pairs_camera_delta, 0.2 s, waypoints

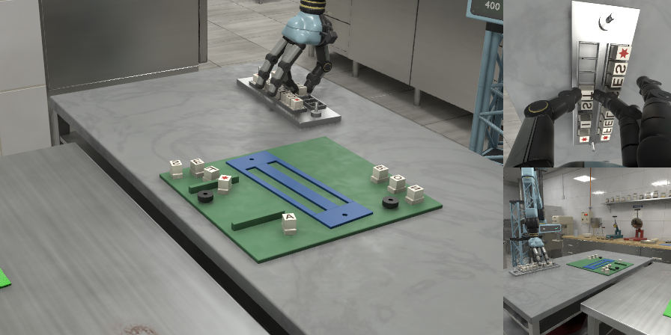R 120 -201 1974, -12 92 36, -88 7 -46, 16, tips 0 -21 176, 30 95 176, 0 19 177, -30 95 176. Camera 702, 2 -91 -42

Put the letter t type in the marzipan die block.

position x=+0 y=+0 z=+0 grip=-15 thumb thumb_x=+0 thumb_y=+7 thumb_z=-2 index index_x=+0 index_y=+0 index_z=+0 middle middle_x=+0 middle_y=-10 middle_z=-3 ring ring_x=+0 ring_y=+0 ring_z=+0
